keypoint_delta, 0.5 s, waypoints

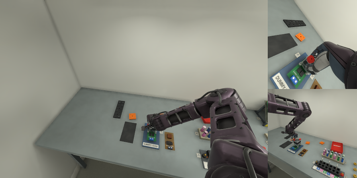R 97 650 391, 0 100 -1, -14 1 99, 18, tips 13 18 104, 13 62 106, 5 37 61, -8 34 54, -18 33 48. Base. Camera 758, 0 66 75, 100 0 0

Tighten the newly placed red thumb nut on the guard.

R500500501525500532470498472t500500500i500499500m500500501r500500500l500500500 B501501500
